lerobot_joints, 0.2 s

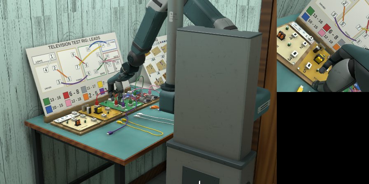R joints -84 43 108 -8 -2, 103 576 121, 3 0 -100, 6 100 0, 12, tips 15 28 124, 15 66 125, 6 44 74. Torso joints 695. Base. Camera -1159 -515 698, 76 58 -31, 61 -79 0
{"j1.pos": -84.4, "j2.pos": 43.0, "j3.pos": 108.0, "j4.pos": -8.3, "j5.pos": -2.4, "grip.pos": 12, "thumb_x.pos": 14.9, "thumb_y.pos": 27.9, "thumb_z.pos": 124.2, "index_x.pos": 15.4, "index_y.pos": 65.5, "index_z.pos": 125.2, "middle_x.pos": 5.9, "middle_y.pos": 43.9, "middle_z.pos": 74.3, "t1.pos": 694.5, "forward.pos": 0.0, "left.pos": 0.0, "turn_left.pos": 0.0}

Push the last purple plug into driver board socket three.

{"j1.pos": -88.6, "j2.pos": 41.5, "j3.pos": 113.9, "j4.pos": -12.2, "j5.pos": 2.6, "grip.pos": 12, "thumb_x.pos": 15.1, "thumb_y.pos": 27.8, "thumb_z.pos": 124.2, "index_x.pos": 15.3, "index_y.pos": 66.0, "index_z.pos": 125.2, "middle_x.pos": 5.9, "middle_y.pos": 43.8, "middle_z.pos": 74.0, "t1.pos": 694.5, "forward.pos": 0.1, "left.pos": 0.0, "turn_left.pos": 0.0}
